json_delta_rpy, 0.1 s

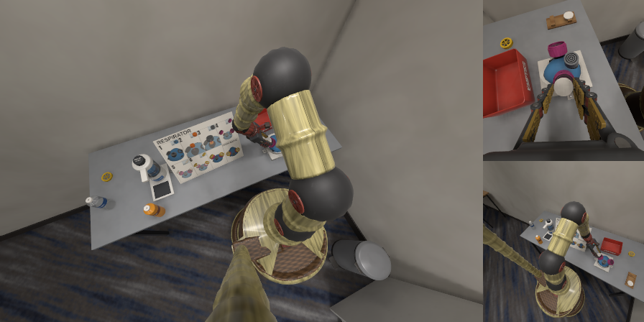R 485 -93 121, 6 -57 -82, -99 4 -10, 44. Base. Camera 36 177 935, 40 -10 -91, -25 -97 0

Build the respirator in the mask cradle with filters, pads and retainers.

{"arm": {"position": {"x": 0.4, "y": -1.0, "z": -0.4}, "grip": 0.32}}
